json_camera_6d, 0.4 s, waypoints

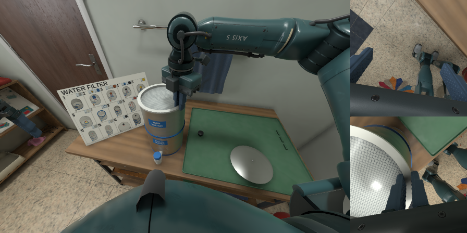R 15 -39 406, -1 70 71, 74 48 -47, 11. L -439 57 311, 0 71 71, 95 -22 23, 110. Base. Head -8 45. Camera 564, 0 -71 -70
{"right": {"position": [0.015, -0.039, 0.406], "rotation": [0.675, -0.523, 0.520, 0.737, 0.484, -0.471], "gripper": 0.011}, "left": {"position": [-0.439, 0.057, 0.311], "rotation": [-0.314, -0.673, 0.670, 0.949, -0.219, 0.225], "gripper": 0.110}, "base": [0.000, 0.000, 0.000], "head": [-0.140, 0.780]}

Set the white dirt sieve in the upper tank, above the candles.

{"right": {"position": [0.015, -0.039, 0.406], "rotation": [0.675, -0.523, 0.520, 0.737, 0.484, -0.471], "gripper": 0.026}, "left": {"position": [-0.439, 0.057, 0.311], "rotation": [-0.314, -0.673, 0.670, 0.949, -0.219, 0.225], "gripper": 0.110}, "base": [0.000, 0.000, 0.000], "head": [-0.139, 0.780]}
